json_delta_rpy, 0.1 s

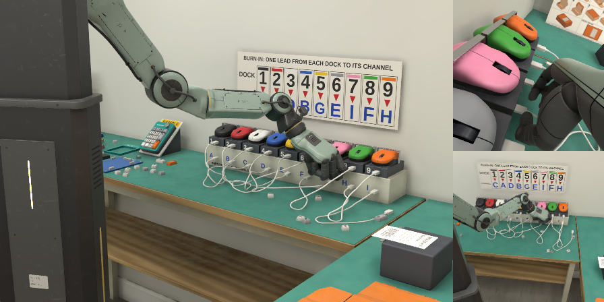R 405 -617 45, 26 -15 -95, -53 -85 -1, 13, tips 22 34 128, 24 80 130, 8 52 83, -13 49 74. Base. Camera -1299 -671 552, 95 20 -24, 21 -98 0

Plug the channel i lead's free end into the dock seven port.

{"arm": {"position": {"x": -4.1, "y": 2.6, "z": 0.8}, "rotation": {"roll": 0.2, "pitch": 0.3, "yaw": -3.6}, "grip": 0.12, "middle": {"middle_x": 0.0, "middle_y": -0.4, "middle_z": 1.4}, "ring": {"ring_x": 0.0, "ring_y": 0.4, "ring_z": 1.9}}}
